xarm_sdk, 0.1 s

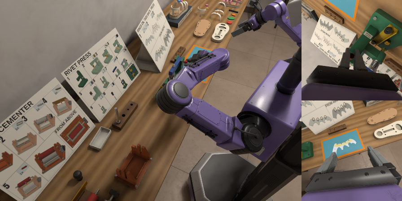R 411 -398 996, 67 6 -74, 9 -100 0, 94. L 473 -13 958, 77 -17 -61, -21 84 -50, 16. Base. Camera 51 756 1649, 43 -50 -75, -75 -66 0
right.set_servo_cartesian([411.5, -398.4, 996.0, -179.9, -42.2, 5.1])
right.set_gripper_position(850)
left.set_servo_cartesian([473.1, -13.1, 958.3, -140.8, 37.5, -139.3])
left.set_gripper_position(147)
base.move(0.0, 0.0, 0.0)

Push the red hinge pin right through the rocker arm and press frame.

right.set_servo_cartesian([411.6, -398.2, 996.1, -179.9, -42.2, 5.2])
left.set_servo_cartesian([478.9, -11.5, 958.1, -140.7, 37.6, -139.3])
left.set_gripper_position(72)
base.move(-0.2, 0.0, 0.0)
